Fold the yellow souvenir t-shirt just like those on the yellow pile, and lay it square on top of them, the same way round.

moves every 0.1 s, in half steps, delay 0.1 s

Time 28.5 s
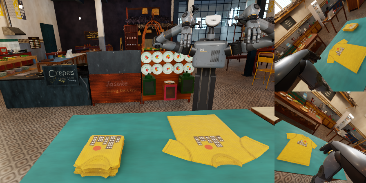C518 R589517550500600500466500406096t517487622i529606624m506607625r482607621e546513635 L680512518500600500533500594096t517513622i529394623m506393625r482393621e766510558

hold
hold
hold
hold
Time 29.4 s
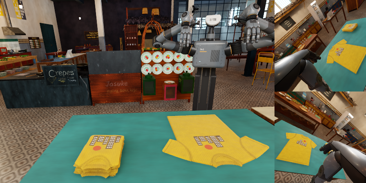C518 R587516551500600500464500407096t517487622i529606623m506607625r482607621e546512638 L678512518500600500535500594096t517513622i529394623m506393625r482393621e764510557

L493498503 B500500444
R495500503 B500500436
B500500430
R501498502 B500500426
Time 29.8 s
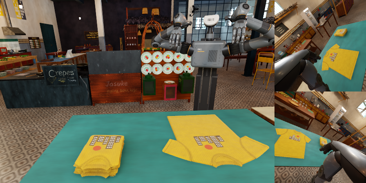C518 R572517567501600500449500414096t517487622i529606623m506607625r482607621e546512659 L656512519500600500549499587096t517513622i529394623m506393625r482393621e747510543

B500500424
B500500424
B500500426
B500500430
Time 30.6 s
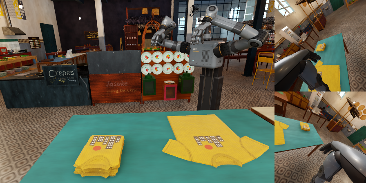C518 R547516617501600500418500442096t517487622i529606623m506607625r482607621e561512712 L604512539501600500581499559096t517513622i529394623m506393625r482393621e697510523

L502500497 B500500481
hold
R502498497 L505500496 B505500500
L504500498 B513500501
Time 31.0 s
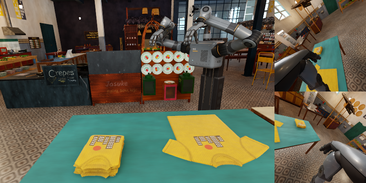C518 R545517626501600500415500448096t517487622i529606623m506607625r482607621e565512719 L596512544501600500585499553096t517513622i529394623m506393625r482393621e688510522

B521500501
B529500500
B537500500
B544500500
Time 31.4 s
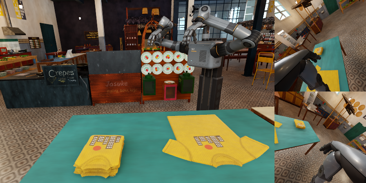C518 R539516621500600500415500448096t517487622i529606623m506607625r482607621e558512714 L591512539500600500584500554096t517513622i529394623m506393625r482393621e682510517

B550500500
B555500500
B559500500
R497502498 B564500500
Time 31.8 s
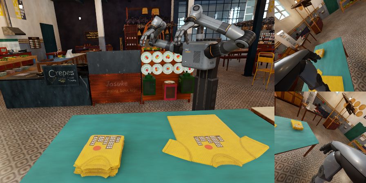C518 R520516609500600500415500448096t517487622i529606623m506607625r482607621e540512703 L572512527500600500584500554096t517513622i529394623m506393625r482393621e664510506

B567500500
B568500500
B568500500
B568500501
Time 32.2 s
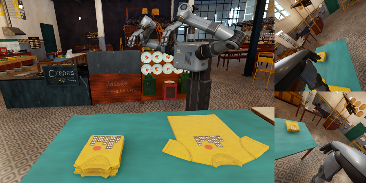C518 R495517594500600500415500448096t517487622i529606623m506607625r482607621e515512687 L547512512501600500584499554096t517513622i529394623m506393625r482393621e639510491

B567500501
B564500500
B561500500
B557500500
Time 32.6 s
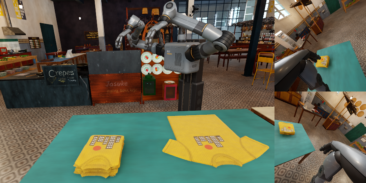C518 R470517578501600500415500447096t517487622i529606623m506607625r482607621e490512671 L522512496501600500584499554096t517513622i529394623m506393625r482393621e615510475

B551500500
B545500500
B538500500
B531500500
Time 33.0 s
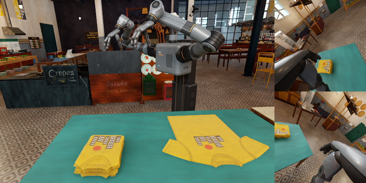C518 R450517565501600500415501447096t517487622i529606623m506607625r482607621e471512659 L502512484501600500584499554096t517513622i529394623m506393625r482393621e595510463

B523500500
B515500500
B507500500
B501500504
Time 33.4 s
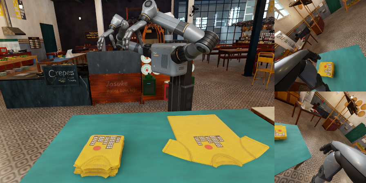C518 R441517559501600500415501447096t517487622i529606623m506607625r482607621e462512653 L493512478501600500584499554096t517513622i529394623m506393625r482393621e586510457

B499500511
B500500522
L502500497 B500500532
R497502493 B500500541
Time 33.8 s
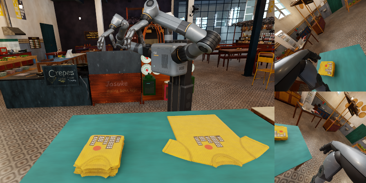C518 R443516556500600499417500445096t517487622i529606623m506607625r482607621e459512650 L497512476500600500583500556096t517513622i529394623m506393625r482393621e590510458

B500500549
R504498498 B500500555
L504498501 B500500561
B500500567
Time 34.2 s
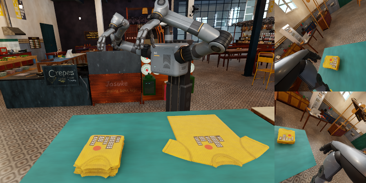C518 R448517537501600500425500434096t517487622i529606623m506607625r482607621e451512633 L513512466501600500574499568096t517513622i529394623m506393625r482393621e608510462

B500500573
R500500497 B500500577
B500500579
L503500500 B500500581
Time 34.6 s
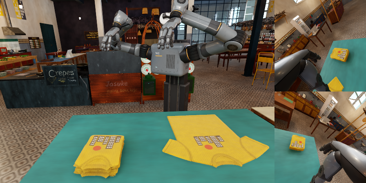C518 R461516512501600500441500419096t517487622i529606623m506607625r482607621e444512606 L540512456500600500558499582096t517513622i529394623m506393625r482393621e634510472

B500500582
B500500581
R501500502 B500500579
L500500500 B500500576
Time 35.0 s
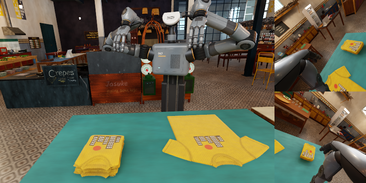C518 R482516487501600500463500407096t517487622i529606623m506607625r482607621e442512574 L573512453500600500536499593096t517513622i529394623m506393625r482393621e659510491

B500500572
B500500566
B500500560
B500500553
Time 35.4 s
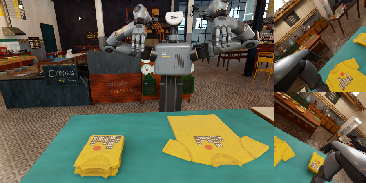C518 R506517470500600500484500401096t517487622i529606623m506607625r482607621e448512546 L602512456500600501515499599096t517513622i529394623m506393625r482393621e678510513

B500500545
R496500502 L496500500 B500500537
B500500528
B500500518
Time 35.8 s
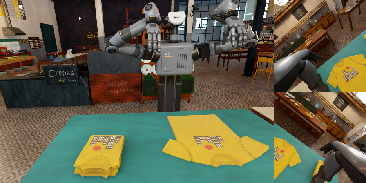C518 R523516462500600500498500400096t517487622i529606623m506607625r482607621e455512529 L620512462500600501500499600096t517513622i529394623m506393625r482393621e687510529

B500500509
R496500500 L496498500
hold
hold
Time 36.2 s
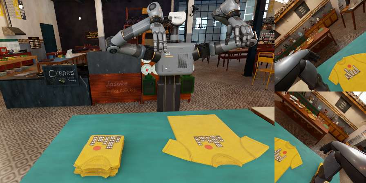C518 R527516461500600500502500400096t517487622i529606623m506607625r482607621e457512525 L624512464500600500497500600096t517513622i529394623m506393625r482393621e689510533

hold
hold
B500500498
B503500489
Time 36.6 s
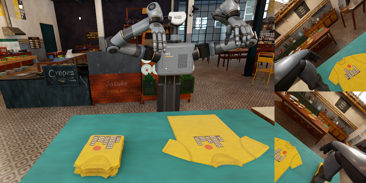C518 R527517461500600500502500400096t517487622i529606623m506607625r482607621e457512525 L624512464500600501497499600096t517513622i529394623m506393625r482393621e689510532

B506500472
R496502498 L496500496 B510500453
R492502496 B513499441
L492500496 B514499437
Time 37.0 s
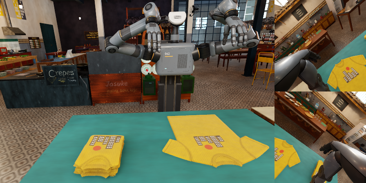C518 R519516462500600500494500400096t517487622i529606623m506607625r482607621e452512532 L616512458500600500504500600096t517513622i529394623m506393625r482393621e685510521

B513499442
B510499453
B507500468
R507498504 B503500486
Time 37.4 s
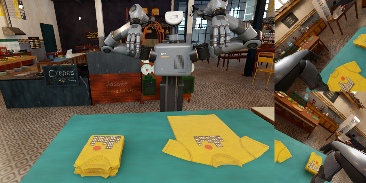C518 R496517467501600500477501403096t517487622i529606623m506607625r482607621e445512548 L590512446501600501521499598096t517513622i529394623m506393625r482393621e671510497

R509498502 L507500502
hold
hold
hold
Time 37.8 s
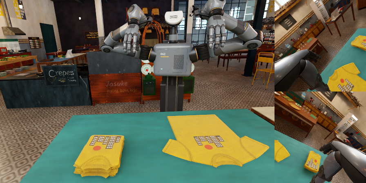C518 R494516469501600500475500403096t517487622i529606623m506607625r482607621e444512550 L588512445500600500524499597096t517513622i529394623m506393625r482393621e669510493

L498500500
hold
R500500500
hold
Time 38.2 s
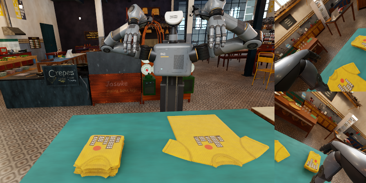C518 R494517469501600500475500403096t517487622i529606623m506607625r482607621e444512550 L588512445500600500524499597096t517513622i529394623m506393625r482393621e669510494

hold
R506514499500498500500r500499500 L493512496500504500500r500501500
R514528497500496500500t500502501i500498501m500497500r500497500 L483526492500508500500t500498501i500502501m500503500r500503500
R521546495500494500500t500504501m500499500 L474544488500514500500t500493502i500504501m500502500
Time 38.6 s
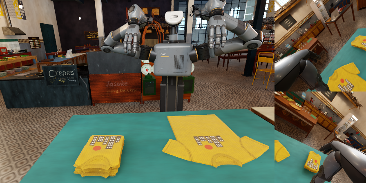C518 R495518468500600500475500403096t517487622i529606623m506607625r482607621e444512550 L588513445500600500525500597096t517513622i529394623m506393625r482393621e669510494

R527562493500490500500t500514503i500493502m500496500r500496500 L466556482500520500500t500498501i500502501m500502500
R535574493500488500500t500504501i500497501m500496500 L462570479500524500500t500496501i500503501m500501500r500503500
R540580494500488500500t500507502i500495502m500498501r500495500 L457576478500526500500t500490502i500507502m500504500r501506500
R540584496500486500500t500515503i499490502m500496501 L457580478500526502500t500498500i500503500m500502500r500502500
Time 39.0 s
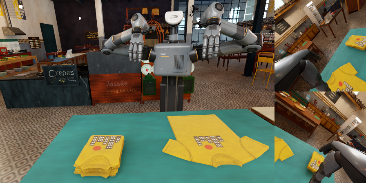C518 R501530467500600500482500402089t517496624i529601625m506603625r482602621e443517549 L581525441501600501538499592095t517508623i529397624m506395625r482397621e668515491

R541584500500486498500t500500499i500497500m500495500r500496500 L459580477499526502500t500497500i500503500m500505500r500505500
R540582502500486498500i500502498m500497499r500497500 L459580477498526500500i500501499m500505500
R541580506500486500500t500493497i500504497m500497499r500495500 L460578479500526500500t500497499i500503499m500505500r500505500
R541578508500488500500t500500499i500500498m500496500 L460578481500528502500t500497500i500503500m500505500r500504500e488534486
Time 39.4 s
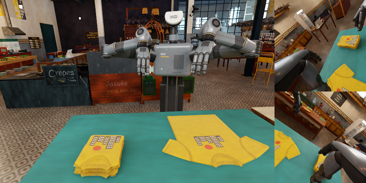C518 R510549467500600500492500400079t517500625i528592627m506598625r483597621e443524547 L571543436501600500556499583085t517503624i528403625m506401624r483403621e666524487

R541578508500486500500t500504500i500496498m500495500r500495500e507572480 L462578481499528502500t500496500i500504500m500505500r500505500e494516493
R540576510498486500500t500505500i500500499m500495500r500496500e524640473 L464576482498526500500t500496500i500505500m500505500r500505500e482538486
R538574511498488499500t500505500i500498499m500495500r500495500e541668481 L464574482498526500500t500496500m500505500r500505500
R536574511500488498500t500504500i500496500m500495500r500496500e545638499 L465578484500526500500t500496500i500504500m500505500r500504500
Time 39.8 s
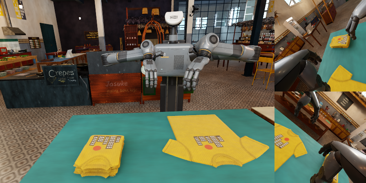C518 R519566469500600500503500400075t517501624i528591625m506593625r483592621e445543543 L563560432500600500572500569075t517499624i528408625m506407624r483408621e662531483

R537576515500488500500t500505500m500495500r500495500e533588508 L469576485500526500500t499496500i500505500m500505500r500505500
R537574517500486502500i499495500m500495500r500496500e520552513 L472574487499528502500t499496500i500505500m500505500r500504500
R538572519500486500500t500504500i500496500m500495500r500495500 L472574489499528502500t500496500i500505500m500505500r500505500
R538570519500486500500t500504500i500496500m500495500r500496500 L472574489500526500500t500496500i500505500m500505500r500504500
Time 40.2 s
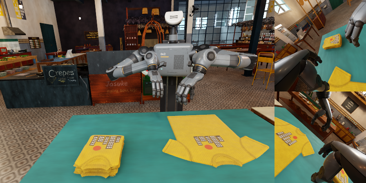C518 R527583472500600500512500401064t517507624i527587625m506587625r484586621e452565544 L556577428500600500585500553064t517494624i527414625m506413624r484414621e656540481

R536570520500488500500t500504500i500495500m500495500r500496500 L472574489500526500500t500496500i500504500m500504500r500504500
R536570520500490500500i500498500m500499500r500498500 L474576488498526500500t500496500m500503500
R537568524500490498500t500513499i499493499m500496499 L475574490498524500500t500493500i500504500m500502500
R537566532500490498500t500501500i500499500m500499500 L477572491500522500500t501484498i499510499m500505499
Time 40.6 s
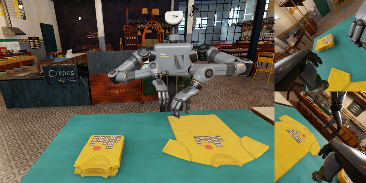C518 R535598476499600500521500402054t517511624i527582625m506582625r484581621e455571547 L550594426500600500594500534054t517489624i527418625m506418625r484419621e650548478

R539566538500492500500t500506500i500496500m500497500 L477572491500522500500t500499500i500501500m500501500
R540564541500494500500t500495500i500502500m500501500 L478572493498524500500t500504500i500497500m500499500
R541562547500494500500m500501500 L480572493498524500500
R540562552500492500500 L482572492500522500500t500504500
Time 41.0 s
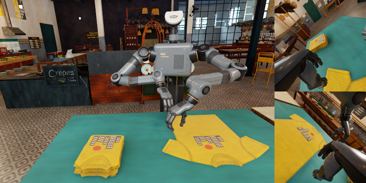C518 R543613484500600500528500404046t517516624i526579625m506580624r484581621e459578552 L545610424500600500599500517046t517484623i526422625m506420624r484419621e641554477

R541560554500492498500e515524525 L484570494500522500500
R536554551500494500500 L484562496498522500500
R532546545500494500500 L487552497498518500500
R524534535 L491538498500512500500
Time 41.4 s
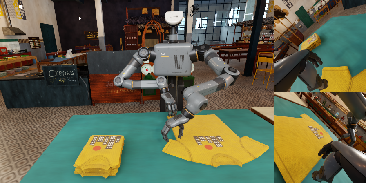C518 R552626495499600500533500406052t517512623i527581624m506581624r484581621e463584557 L541625423500600500600500500051t517487623i527420625m506419624r484419621e631560477

R517522525502496500500 L496528499500510500500
R509510512 L498514499
R503504503500500500500
hold
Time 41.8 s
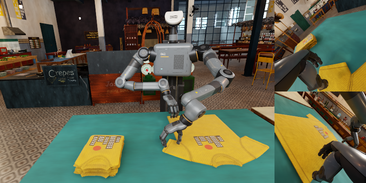C518 R556631501500600500536500407052t517512623i527581624m506581624r484581621e465587560 L540632422500600500600500492051t517487623i527420625m506419624r484419621e625563477

L500498500
hold
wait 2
L501498498
hold
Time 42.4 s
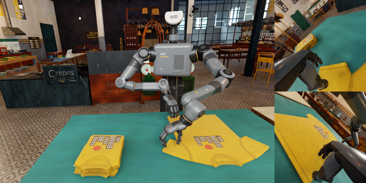C518 R556632501500600500535500406052t517512623i527581624m506581624r484581621e465587560 L540631422500600500600500492051t517487623i527420625m506419624r484419621e625563477

hold
hold
R500502500 L500502500
R500508500 L500508500
R498512500 L500510502
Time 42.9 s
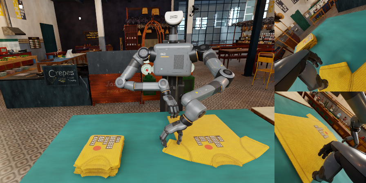C518 R556632501500600500535500406052t517512623i527581624m506581624r484581621e465587560 L540632422500600500600500492051t517487623i527420625m506419624r484419621e625563477

R498512500 L500510502
R500510500 L500510500
R500510500 L500510500e498498499
R500512500 L500510500e498496499
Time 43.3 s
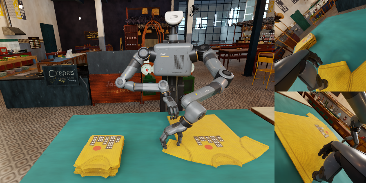C518 R556634501500600500535500406052t517512623i527581624m506581624r484581621e465587561 L540634422500600500600500492051t517487623i527420625m506419624r484419621e625564477

R498512500 L502510500
R500510500 L500512502
R500510500500500498500 L500512502
R500510500 L500510500
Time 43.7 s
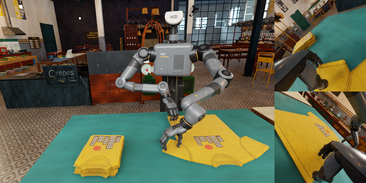C518 R556637501500600500535500406052t517512623i527581624m506581624r484581621e465588562 L540636422500600500600500492051t517487623i527420625m506419624r484419621e624564477

R498512499 L500510500
R498512500 L500510500
R500508500 L502508500
R500504500
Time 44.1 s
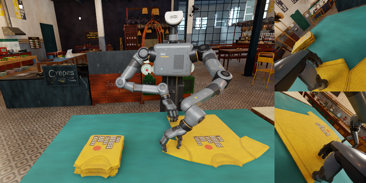C518 R555639501500600500535500406052t517512623i527581624m506581624r484581621e465588562 L540639422500600500600500492051t517487623i527420625m506419624r484419621e623565478

hold
hold
R500502500 L500502500
R500504500 L500504500
R500506500 L499506502
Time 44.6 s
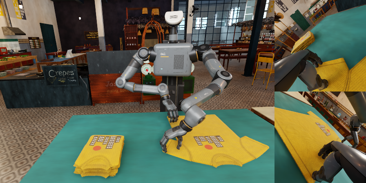C518 R555640501500600500535500406052t517512623i527581624m506581624r484581621e465588563 L540639422500600500600500492051t517487623i527420625m506419624r484419621e623565478

R500506502 L500506502
R500508502 L500508500
L500508500
R498506500
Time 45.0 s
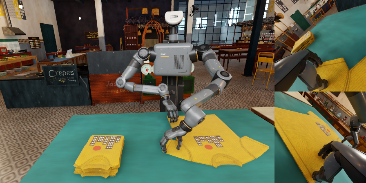C518 R556640501500600500535500406052t516512623i527581624m506581624r484581621e465588563 L540640422500600500600500492052t517488623i527420624m506419624r484419621e622565478

Rt500500501i500500501m500500501 Li500499500
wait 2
Rt501500500 Li500499501m500500501
hold
Li500498501
L500510500i500498500m500499500
Ri500501499
R500506500m500501500
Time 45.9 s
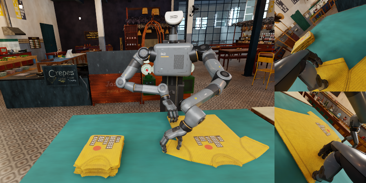C518 R556640501500600500535499406052t517513624i527581625m506581625r484581621e465588563 L540640422499600500600501492051t517488623i527420625m506419625r484419621e622565478

L500508500i500497500
hold
Lt500499501
hold
Lm500499500
hold
Lt500499500
Rt500501500i500499501m500499500r500495500 Lt500500499i500499500r500504500
Rt501514498i499492499m500496499r501494500 Lt501487498i499507499m500504499r501506500
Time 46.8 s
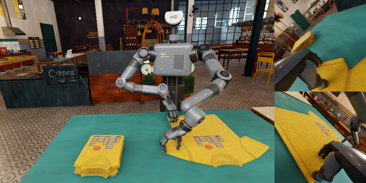C518 R556640501500600500535500406052t517513624i527581624m506581625r484581621e465588563 L540640422500600500600500492052t517488624i527419625m506419625r484419621e622565478

Rt502527494i499485498m500492498 Lt502473495i499515498m500508499
Rt503535491i498480497m500489498r500496500 Lt503464490i498522496m500512498r500504500
R498506500t503528491i499483496m500489498r500495500 Lt502470490i498520496m500513498r501506500
Rt501512497i499489498m500491499r501492500 Lt501486496i499512498m500510499r501509500
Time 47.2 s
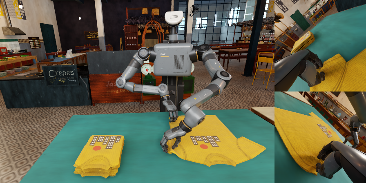C518 R556641501500600500535500406010t519542617i525565623m506572623r485575621e465588563 L540640422500600500600500492010t519459618i525436622m506429623r485425621e622565478

R500504500t499497503i500497500m500495501r501491500 L502504501t499502502i500503500r501509500
R500506500t499492504i500499501r501492500 L502506501t499507504i500502501m500503501r501508500
R500506500t499491504r501494500 L504508499t499509504i500501501r501506500
Rt499492503i500501501m500499501r500496500 L502508500t499509503i500499501m500501501r500505500
